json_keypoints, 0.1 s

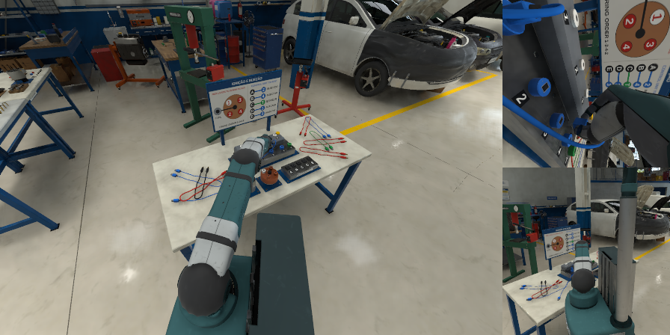R -102 -827 927, -55 -41 -73, 48 -87 13, 5, tips 16 33 124, 15 61 125, 6 45 62. Base. Head -85 45. Camera -53 91 1628, 6 -71 -71, -100 -9 0
{"arm": {"points": [-35.7, -777.0, 1014.2, -107.7, -815.9, 925.6, -95.8, -837.4, 928.8], "thumb": [15.5, 33.2, 124.1], "index": [15.5, 61.1, 125.1], "middle": [6.3, 45.0, 61.8]}, "base": [0.0, 0.0, 0.000], "head": [-1.483, 0.783]}

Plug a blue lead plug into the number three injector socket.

{"arm": {"points": [-64.4, -768.1, 1021.7, -136.7, -805.0, 932.8, -127.7, -822.7, 935.0], "thumb": [16.5, 44.8, 120.7], "index": [17.2, 49.9, 121.7], "middle": [6.2, 45.0, 61.7]}, "base": [0.2, 0.0, 0.001], "head": [-1.485, 0.783]}
